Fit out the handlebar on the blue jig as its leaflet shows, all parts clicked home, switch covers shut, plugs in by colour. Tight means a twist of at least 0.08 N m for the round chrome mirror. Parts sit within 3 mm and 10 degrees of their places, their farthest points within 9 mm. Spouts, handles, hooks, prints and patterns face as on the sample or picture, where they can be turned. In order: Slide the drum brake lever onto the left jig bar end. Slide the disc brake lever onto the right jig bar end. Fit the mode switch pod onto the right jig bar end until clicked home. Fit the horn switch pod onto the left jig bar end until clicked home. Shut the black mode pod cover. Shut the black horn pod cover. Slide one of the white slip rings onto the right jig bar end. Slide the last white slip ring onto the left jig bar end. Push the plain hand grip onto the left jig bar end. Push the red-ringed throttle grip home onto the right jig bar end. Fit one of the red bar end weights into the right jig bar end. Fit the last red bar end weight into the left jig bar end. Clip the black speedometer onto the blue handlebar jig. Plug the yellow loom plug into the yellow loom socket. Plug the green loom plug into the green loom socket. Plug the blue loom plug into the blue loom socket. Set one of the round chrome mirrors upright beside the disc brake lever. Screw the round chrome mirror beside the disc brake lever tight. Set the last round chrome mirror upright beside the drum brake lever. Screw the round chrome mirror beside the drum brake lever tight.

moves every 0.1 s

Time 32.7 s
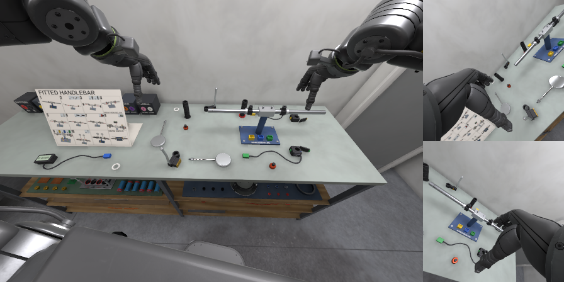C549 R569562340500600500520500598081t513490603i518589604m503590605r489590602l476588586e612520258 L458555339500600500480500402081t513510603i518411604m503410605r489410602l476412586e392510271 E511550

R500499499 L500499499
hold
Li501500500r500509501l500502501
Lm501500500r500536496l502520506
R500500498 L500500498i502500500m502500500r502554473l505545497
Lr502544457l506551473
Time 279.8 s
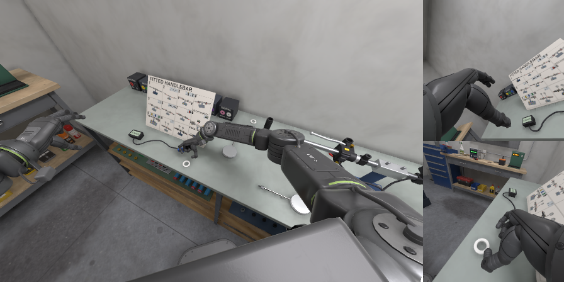C550 R471651349477586455411500547032t513509591i513569591m505537563r492534556l482533550e558590315 L405578322502577564496564423076t512505604i520416605m505417606r492466556l482468550e373548208 E486550

hold
hold
R500508495
R498517492
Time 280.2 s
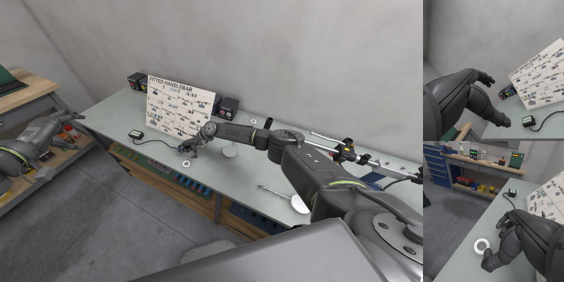C550 R471651349476586456412500547032t513509591i513569591m505537563r492534556l482533550e558590315 L405578322502577564496564423076t512505604i520416605m505417606r492466556l482468550e373548208 E486550

R497523489
R496524489e491511495
R497522490
R497519491
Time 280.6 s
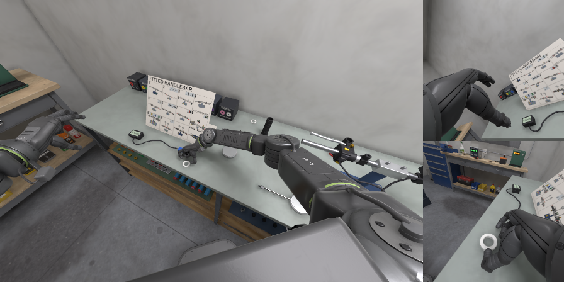C550 R469659345476586455411500546032t513509591i513569591m505537563r492534556l482533550e555594313 L405578322502577564496564423076t512505604i520416605m505417606r492466556l482468550e373548208 E486550

R499512494
R500506496
hold
hold
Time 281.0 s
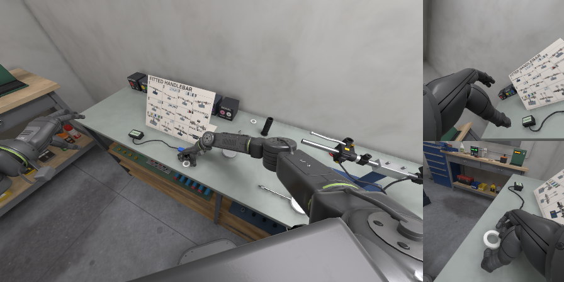C550 R469662344476586456411500547032t513509591i513569591m505537563r492534556l482533550e554596312 L405578322502577564496564423076t512505604i520416605m505417606r492466556l482468550e373548208 E486550

hold
R501500499
R501501499
R501502499
R501502499
R501502499
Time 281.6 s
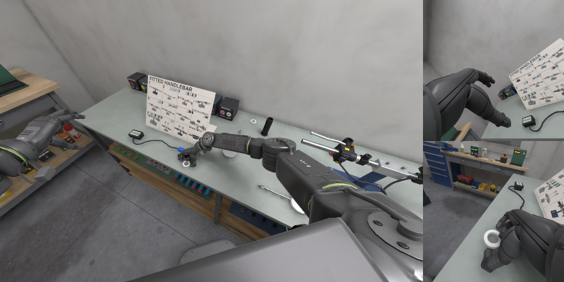C550 R469663344476586456411500546032t513509591i513569591m505537563r492534556l482533550e554596312 L405578322502577564496564423076t512505604i520416605m505417606r492466556l482468550e373548208 E486550

R501502500
R501502499
R501499499t499500500
hold
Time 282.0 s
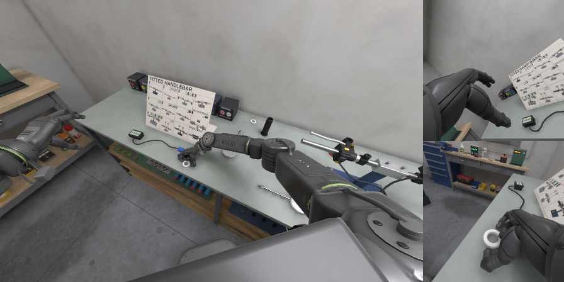C550 R469663344476586456412500547032t513509591i513569591m505537563r492534556l482533550e553596312 L405578322502577564496564423076t512505604i520416605m505417606r492466556l482468550e373548208 E486550

hold
hold
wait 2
Rt499502500i500498500
Rt500505500i500495500
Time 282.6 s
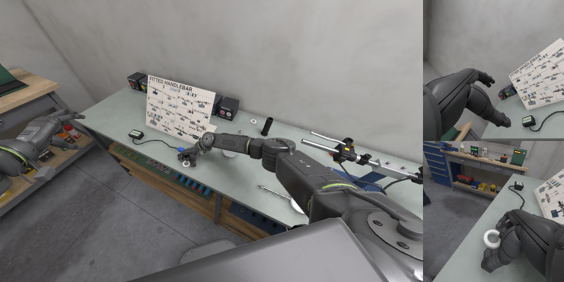C550 R469663344476586456411500547031t513509591i513569591m505537563r492534556l482533550e554596312 L405578322502577564496564423076t512505604i520416605m505417606r492466556l482468550e373548208 E486550

Ri501495500
Rt501504500i501495500
Rt501504500i501495500
Ri501495500
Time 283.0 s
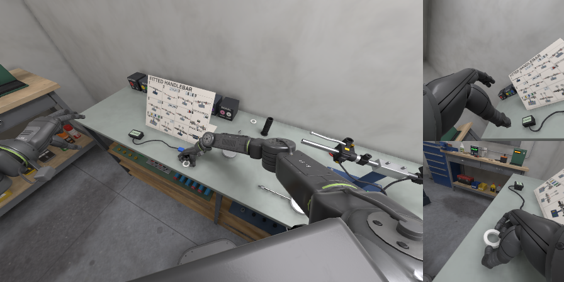C550 R469663344476586456411500547023t513514591i514563591m505537563r492534556l482533550e554596312 L405578322502577564496564423076t512505604i520416605m505417606r492466556l482468550e373548208 E486550

Rt500501500i500499500
Rt500502499i500497499m500500499r500500499l500500499
Rt500506498i501493497m500500497r500500497l500500498
Rt500509497i501490496
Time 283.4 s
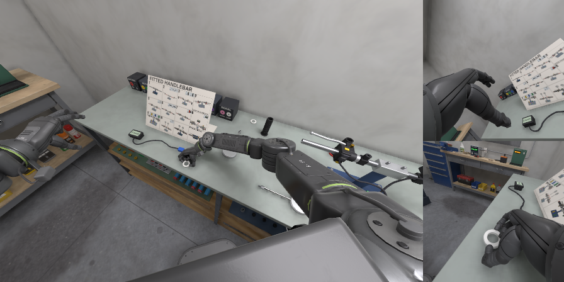C550 R469663344476586456411500547021t513515591i514561591m505537561r492534554l482533549e554596312 L405578322502577564496564423076t512505604i520416605m505417606r492466556l482468550e373548208 E486550

Rm500500497l501500498
Rt501511498i502489497m500500497r500500498l501500498
Rr500500498
Rm500500497r500500498l500500498
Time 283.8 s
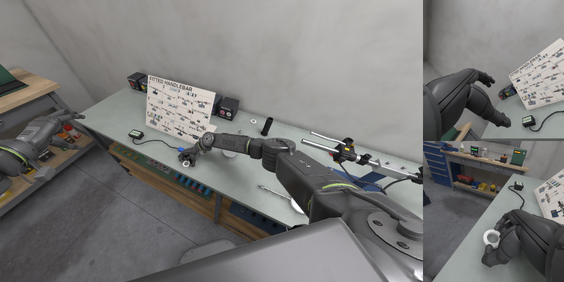C550 R469663344476586456411500547021t514516591i514561591m505537557r492534552l483533547e554596312 L405578322502577564496564423076t512505604i520416605m505417606r492466556l482468550e373548208 E486550

Rt500511497r500500498l500500498
hold
Rm500500498r500500498l500500498
R501496499
R501487499
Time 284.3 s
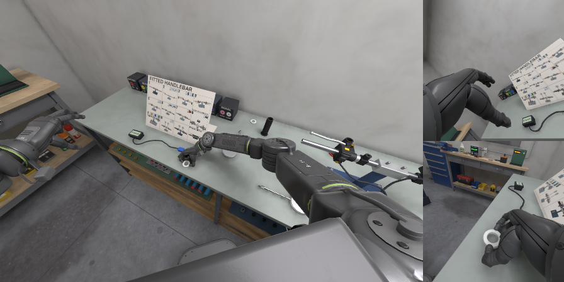C550 R469663344476586456411500547021t513516591i515561592m505537554r492533549l482533544e554596312 L405578322502577564496564423076t512505604i520416605m505417606r492466556l482468550e373548208 E486550

R501479499m500501498r500501499l500501499
R502475499
R502478499
R501485499
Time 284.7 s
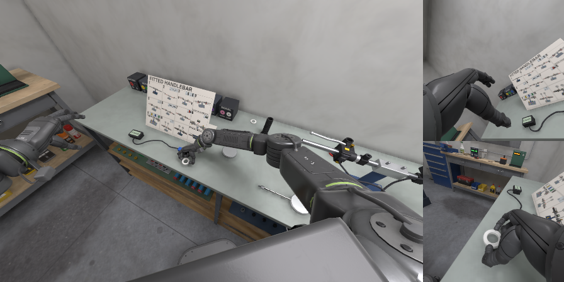C550 R469656344476587456412500547021t513516591i515561592m505538553r492534548l482534543e557592314 L405578322502577564496564423076t512505604i520416605m505417606r492466556l482468550e373548208 E486550

Rt501511497r499501499l500501499
hold
hold
hold
R509486503496503502500
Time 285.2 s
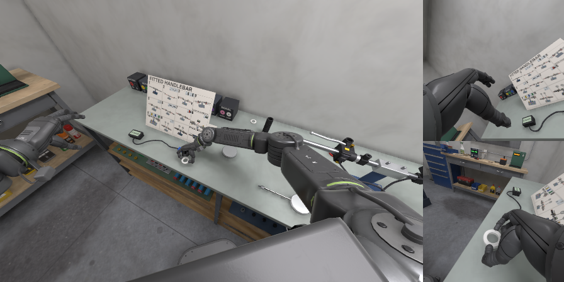C550 R469654344476586456412500547021t513516591i515561592m505538553r491535547l482535542e558592314 L405578322502577564496564423076t512505604i520416605m505417606r492466556l482468550e373548208 E486550

R518473507492507504500
R526459510488510506500
R531452512485512508500e537484500
R533448513484513508500
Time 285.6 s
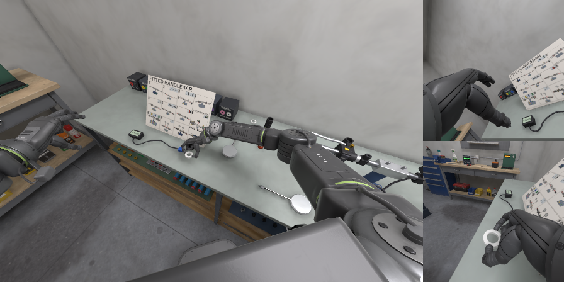C550 R475643347467579449417500555021t513516591i515561592m505538553r491535547l482535542e567588314 L405578322502577564496564423076t512505604i520416605m505417606r492466556l482468550e373548208 E486550

R533447513483514509500
R533447512483514509500
R533448512483513509500
R534447512483513508500e532483492
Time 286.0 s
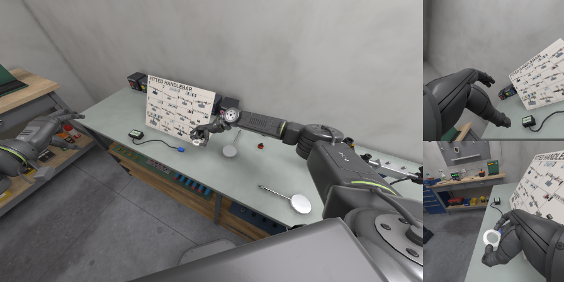C550 R485625351451565442426504568021t514516591i515561592m505538553r491535547l482535542e580583312 L405578322502577564496564423076t512505604i520416605m505417606r492466556l482468550e372548208 E486550

R533447513484513508500e530481492
R533447512484513509500e529481491
R533448512483514509500
R533447512483514509500
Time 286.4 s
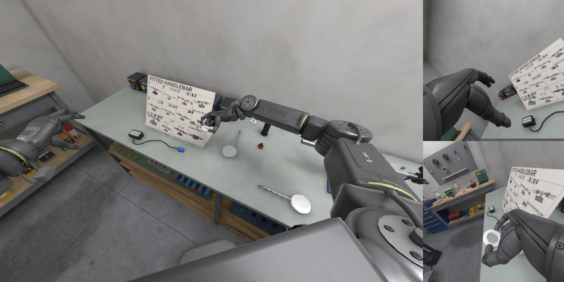C550 R496607355436548441437511577021t514516591i515561592m505538553r491535547l482535542e590576309 L405578322502577564496564423076t512505604i520416605m505417606r492466556l482468550e372548208 E486550

R533447511483514509500
R532448511484513508500
R531450510484512508500
R527457509487511507500
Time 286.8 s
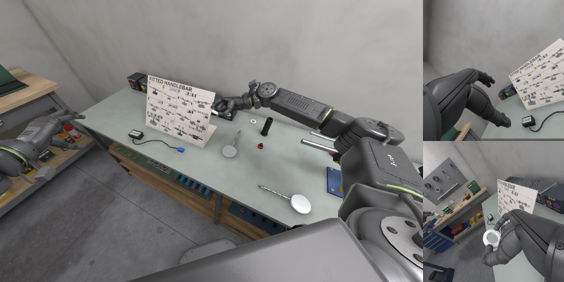C550 R506589359422530445449521583021t514516591i515561592m505538553r491535547l482535542e598571305 L405578322502577564496564423076t512505604i520416605m505417606r492466556l482468550e372548208 E486550

R521466507489509506500
R513478504
hold
hold
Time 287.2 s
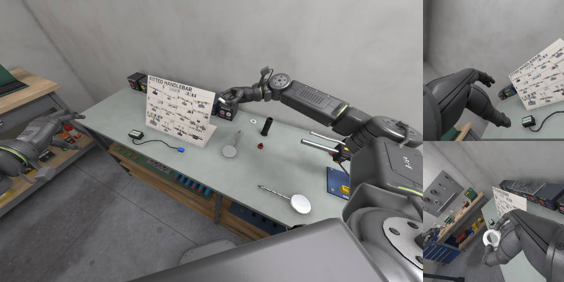C550 R511580362417521449454526585021t514516591i515561592m505538553r491535547l482535542e602568302 L405578322502577564496564423076t512505604i520416605m505417606r492466556l482468550e372548208 E486550

hold
hold
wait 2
B500499499
B496493491
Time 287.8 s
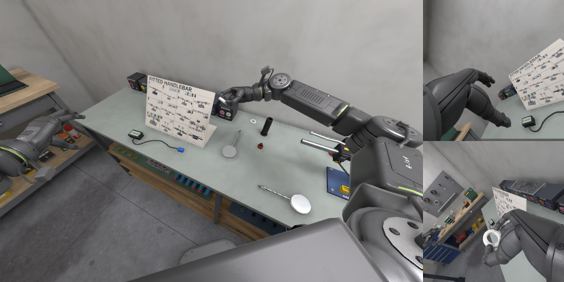C550 R511580361417521448454526585021t514516591i515561592m505538553r491535547l482535542e602568303 L405578322502577564496564423076t512505604i520416605m505417606r492466556l482468550e372548208 E486550

B488483477
R504499498500500501500 B479471461
B471461449
B466455440
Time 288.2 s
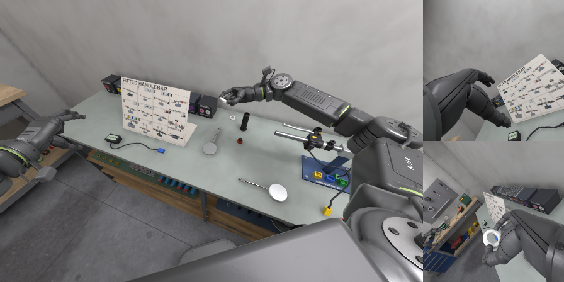C550 R513580361417520448454526585021t514516591i515561592m505538553r491535547l482535542e599568304 L406578321502577564496564423076t512505604i520416605m505417606r492466556l482468550e371548205 E486550

B464452436
R499499498 B465454437
Rt502511497i501489496r500501499 B469458443
B475466453
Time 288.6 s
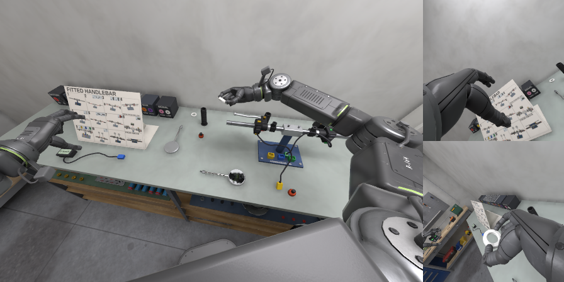C550 R511580361417520448454526585021t514516591i514561592m505538553r491536547l482535542e596569305 L405577322502577564496564423076t512505604i520416605m505417606r492466556l482468550e369548206 E486550

B482476467
B491488483
B499492491
B503486485
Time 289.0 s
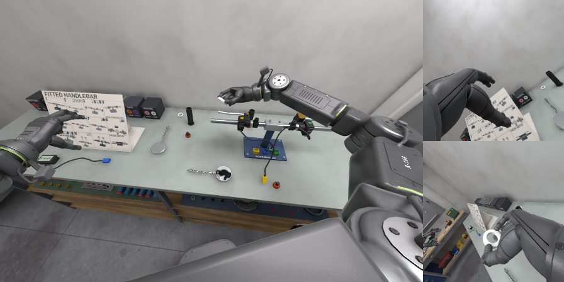C550 R511580362417521448454526585021t515516591i514561592m505538553r491536547l482535542e600569304 L405578322502577564497564423076t512505604i520416605m505417606r492466556l482468550e372548208 E486550

B505472472
B506459459
B506449449
B506443442
